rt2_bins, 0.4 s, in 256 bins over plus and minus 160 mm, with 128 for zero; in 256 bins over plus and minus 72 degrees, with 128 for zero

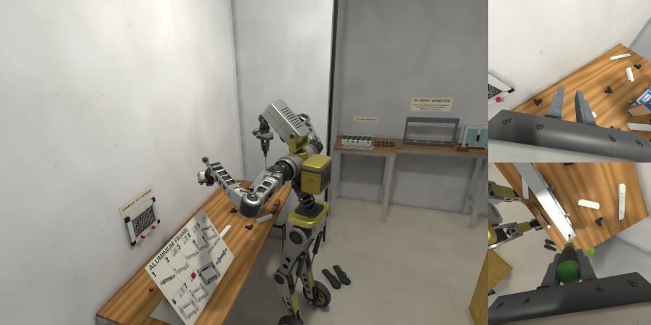R 392 -198 368, 0 0 -100, 100 -8 0, 28. L 412 376 360, 72 -26 -64, -48 -86 -19, 22. Base. Camera -650 1351 1061, 57 -72 -39, -80 -60 -6

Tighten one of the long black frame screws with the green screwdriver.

0 128 128 128 128 128 46 255 128 128 128 128 128 128 205 128 128 128
